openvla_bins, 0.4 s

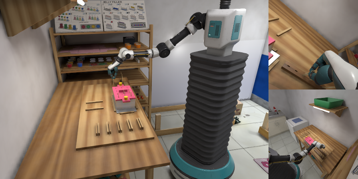R -174 -99 1530, 2 92 39, -98 10 -18, 0, tips 15 38 124, 17 51 125, 6 44 72, -10 40 64, -21 39 57. Base. Camera 630, -2 -92 -39

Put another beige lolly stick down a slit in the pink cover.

129 93 105 128 128 128 0 128 128 128 128 128 128 128 128 125 128 128 126 129 128 127 128 128 128
